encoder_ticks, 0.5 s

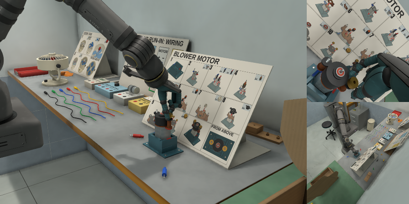R joints 38 31 1 103 54 25 -81, 496 -236 124, 0 0 -100, 100 -2 0, 8, tips 0 25 105, 25 53 106, 6 37 61. Torso joints 572. Base. Camera 2 -854 411, 55 78 -30, 81 -58 -1
2477,2397,2060,3216,2663,2332,1125,8,0,25,105,25,53,106,6,37,61,572,0,0,2048

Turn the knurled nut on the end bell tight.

2477,2397,2060,3216,2664,2333,1125,0,10,36,104,20,43,103,6,37,61,572,0,0,2048
